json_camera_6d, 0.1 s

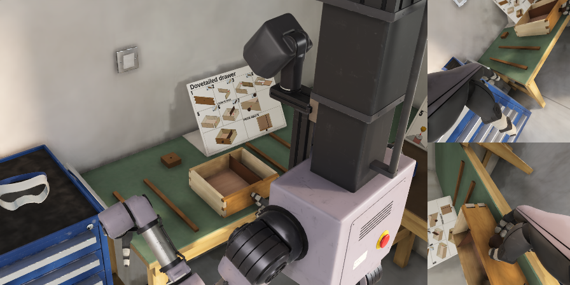R 154 197 1942, -59 -45 67, 47 49 73, 36, tips 15 21 124, 23 73 125, 5 72 125, -11 40 66, -27 38 59. L -251 299 1579, -1 83 55, 17 55 -82, 96, tips 15 12 123, 26 -106 124, 5 -106 126, -16 -107 122, -39 -99 105. Base. Camera 1281, 1 -83 -55
{"right": {"position": [0.154, 0.197, 1.942], "rotation": [0.657, -0.750, 0.077, 0.471, 0.489, 0.734], "gripper": 0.036, "thumb": [0.015, 0.021, 0.124], "index": [0.023, 0.073, 0.125], "middle": [0.005, 0.072, 0.125], "ring": [-0.011, 0.040, 0.066], "little": [-0.027, 0.038, 0.059]}, "left": {"position": [-0.251, 0.299, 1.579], "rotation": [0.985, -0.086, 0.149, 0.172, 0.545, -0.820], "gripper": 0.096, "thumb": [0.015, 0.012, 0.123], "index": [0.026, -0.106, 0.124], "middle": [0.005, -0.106, 0.126], "ring": [-0.016, -0.107, 0.122], "little": [-0.039, -0.099, 0.105]}, "base": [0.000, 0.000, 0.000]}

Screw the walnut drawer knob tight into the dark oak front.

{"right": {"position": [0.152, 0.198, 1.942], "rotation": [0.392, -0.884, -0.254, 0.707, 0.113, 0.698], "gripper": 0.036, "thumb": [0.015, 0.022, 0.124], "index": [0.023, 0.073, 0.125], "middle": [0.005, 0.073, 0.125], "ring": [-0.011, 0.040, 0.066], "little": [-0.027, 0.038, 0.060]}, "left": {"position": [-0.251, 0.299, 1.580], "rotation": [0.985, -0.087, 0.148, 0.172, 0.546, -0.820], "gripper": 0.096, "thumb": [0.015, 0.012, 0.124], "index": [0.026, -0.106, 0.125], "middle": [0.005, -0.106, 0.126], "ring": [-0.016, -0.107, 0.122], "little": [-0.040, -0.102, 0.103]}, "base": [0.000, 0.000, 0.000]}
